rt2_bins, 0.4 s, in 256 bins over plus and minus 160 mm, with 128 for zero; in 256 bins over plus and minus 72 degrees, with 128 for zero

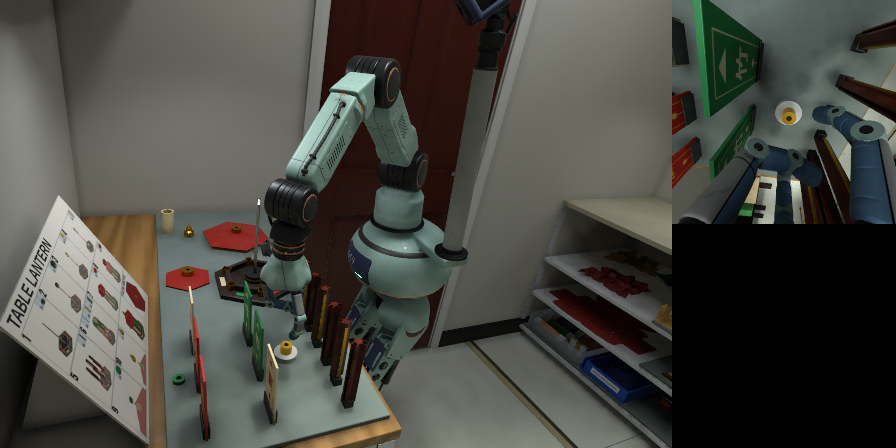R 436 354 101, -1 1 -100, -95 31 1, 63, tips 0 28 103, 39 22 147, -39 22 147. Base. Camera 663 1006 626, -40 -82 -40, -92 38 13

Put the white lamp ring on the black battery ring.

0 128 132 115 128 127 130 142 128 128 128 128 128 128 128 128 128 128 128 128
